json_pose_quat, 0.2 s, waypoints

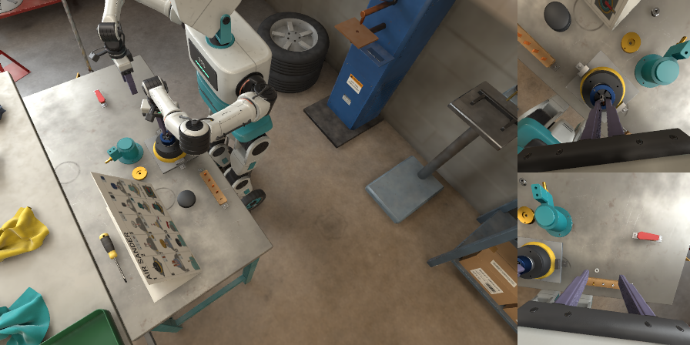R 379 -231 168, 0 0 -100, -1 -100 0, 70. L 343 19 114, 0 0 -100, 81 -58 0, 12. Base. Camera 526 801 1203, -32 -34 -88, -83 56 8
{"right": {"position": [0.379, -0.231, 0.168], "rotation": [0.000, 1.000, -0.004, 0.000], "gripper": 0.070}, "left": {"position": [0.343, 0.019, 0.114], "rotation": [0.001, 0.890, 0.456, -0.002], "gripper": 0.012}, "base": [0.000, 0.000, 0.000]}

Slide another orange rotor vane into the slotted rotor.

{"right": {"position": [0.379, -0.232, 0.167]}, "left": {"position": [0.343, 0.019, 0.124], "rotation": [0.001, 0.890, 0.456, -0.001]}, "base": [0.000, 0.000, -0.001]}
